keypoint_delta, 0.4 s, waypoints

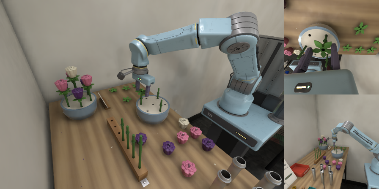R -6 335 563, -4 100 -4, -71 0 71, 51. Base. Camera 482, 2 54 84, 100 -3 0

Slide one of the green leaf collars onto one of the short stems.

R500510500497500503503500497 B500500500
